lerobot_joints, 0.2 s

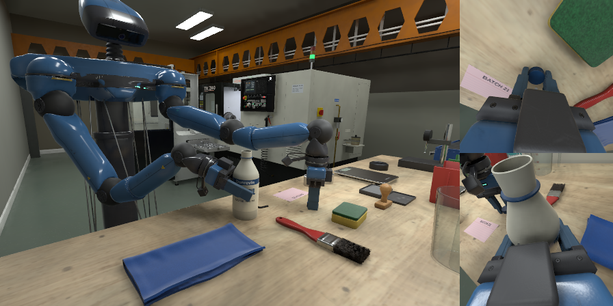R joints -35 31 94 0 -57 0, 661 190 80, 76 53 -37, 57 -82 0, 74. L joints 15 70 31 0 -101 20, 730 390 14, 0 0 -100, 57 -82 0, 33. Torso joints 538. Camera 1112 -228 303, -78 59 -19, 60 80 1
{"right_j1.pos": -35.0, "right_j2.pos": 31.3, "right_j3.pos": 93.7, "right_j4.pos": -0.3, "right_j5.pos": -57.0, "right_j6.pos": 0.4, "right_grip.pos": 79, "left_j1.pos": 15.0, "left_j2.pos": 70.2, "left_j3.pos": 30.7, "left_j4.pos": -0.1, "left_j5.pos": -100.9, "left_j6.pos": 20.0, "left_grip.pos": 35, "t1.pos": 538.3}

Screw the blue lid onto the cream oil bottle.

{"right_j1.pos": -35.0, "right_j2.pos": 31.0, "right_j3.pos": 93.8, "right_j4.pos": -0.3, "right_j5.pos": -56.7, "right_j6.pos": 0.4, "right_grip.pos": 68, "left_j1.pos": 15.0, "left_j2.pos": 69.5, "left_j3.pos": 31.7, "left_j4.pos": -0.1, "left_j5.pos": -101.2, "left_j6.pos": 20.1, "left_grip.pos": 24, "t1.pos": 550.5}
